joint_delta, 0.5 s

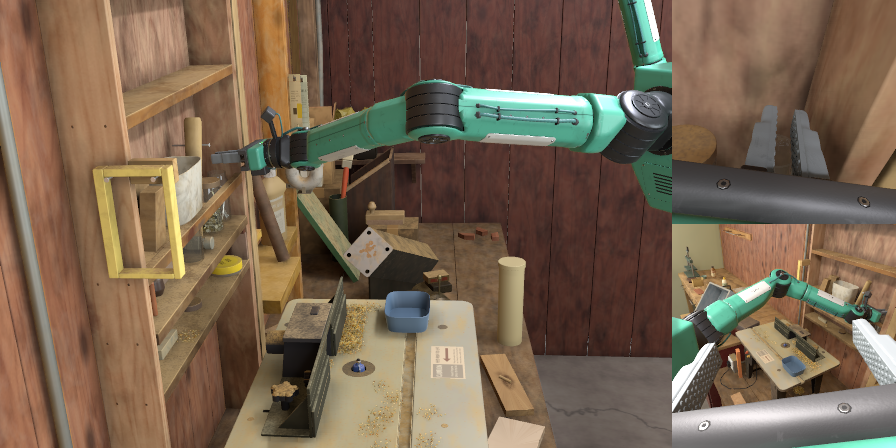R joints 76 13 -13 97 -59 85 -27, 466 -49 1010, -36 93 -9, 90 37 22, 110. L joints -51 107 27 70 0 -35 -64, 667 878 678, 69 71 -10, 72 -70 -1, 13. Torso joints 835. Camera -904 1416 1069, 84 -44 -32, -48 -88 -5

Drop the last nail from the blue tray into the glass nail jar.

R500500500498500501499500 L797282466744648349088521
